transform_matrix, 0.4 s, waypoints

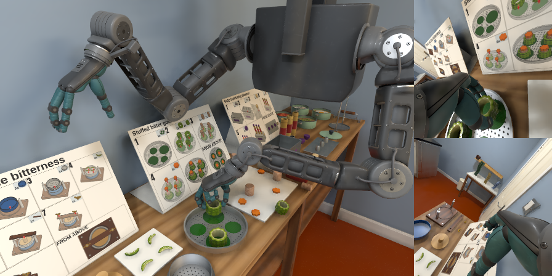R 621 -265 1224, 0 0 -100, 100 0 0, 96, tips 15 -12 123, 21 106 124, 4 106 125, -13 107 122. L 342 -106 897, -1 0 -100, -67 74 1, 47, tips 15 -16 124, 23 -77 125, 7 -78 125, -10 -43 55. Camera 888 315 1427, -71 -58 -40, -63 77 0
right matrix: 0.000 1.000 0.000 0.621 1.000 0.000 0.000 -0.265 0.000 0.000 -1.000 1.224; gripper: 0.096; thumb: 0.015 -0.012 0.123; index: 0.021 0.106 0.124; middle: 0.004 0.106 0.125; ring: -0.013 0.107 0.122
left matrix: -0.741 -0.671 -0.007 0.342 -0.671 0.741 0.002 -0.106 0.003 0.006 -1.000 0.897; gripper: 0.047; thumb: 0.015 -0.016 0.124; index: 0.023 -0.077 0.125; middle: 0.007 -0.078 0.125; ring: -0.010 -0.043 0.055

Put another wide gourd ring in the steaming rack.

left matrix: -0.741 -0.671 0.004 0.341 -0.671 0.741 0.013 -0.106 -0.011 0.007 -1.000 0.878; gripper: 0.032; thumb: 0.016 -0.028 0.123; index: 0.023 -0.070 0.124; middle: 0.006 -0.071 0.123
